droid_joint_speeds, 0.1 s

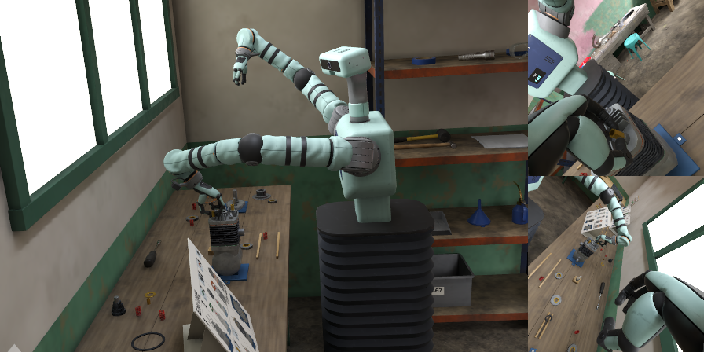R joints 112 84 -71 51 -105 139 65, 440 -438 551, 9 -3 -100, 34 94 1, 12, tips 14 22 91, 14 57 92, 6 36 63. L joints 100 31 -106 49 -91 134 -17, 502 152 221, 0 1 -100, 100 4 0, 5, tips 14 -27 91, 15 -52 93, 5 -36 62. Torso joints 329. Base. Camera 191 1995 886, 7 -96 -28, -100 -5 -7

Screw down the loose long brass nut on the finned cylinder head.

[0.00, -0.01, -0.01, -0.02, 0.00, 0.00, -0.01, 0.86, 0.000, 0.000, 0.000, 0.000, 0.000, 0.000, 0.000, 0.000, 0.000, -0.02, 0.05, 0.05, 0.06, 0.01, -0.12, 0.17, 0.96, 0.001, -0.018, 0.001, 0.000, 0.000, 0.000, 0.000, 0.000, 0.000, 0.000, 0.000, 0.000, 0.00]
